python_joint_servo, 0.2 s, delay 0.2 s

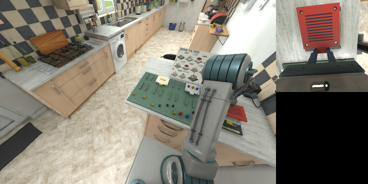R joints -15 38 -48 99 23 51 52, 551 -206 115, 0 -18 -98, -100 2 -1, 31. Torso joints 581. Base. Camera -6 183 669, 59 27 -76, 42 -91 0
arm.servo_j([-0.263, 0.667, -0.831, 1.727, 0.406, 0.883, 0.911])
arm.gripper.move(0.031)
torso.move(0.581)
base.move(0.000, 0.000, 0.000)

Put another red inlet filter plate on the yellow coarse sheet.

arm.servo_j([-0.261, 0.706, -0.827, 1.748, 0.447, 0.840, 0.886])
arm.gripper.move(0.015)
